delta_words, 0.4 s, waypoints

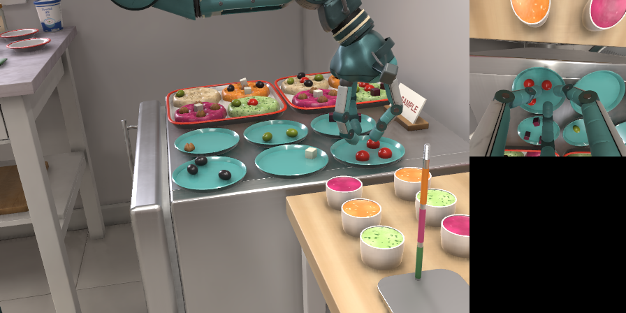R 178 333 813, 0 100 1, -94 0 33, 24, tips 0 -20 152, 17 10 152, -18 10 152. Base. Camera 1235, -3 41 91, 100 8 0

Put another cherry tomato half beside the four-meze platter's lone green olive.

R right 1 down 27 away 2 tipaway 0 open 1t500500500i500500500m500500500 B500500500
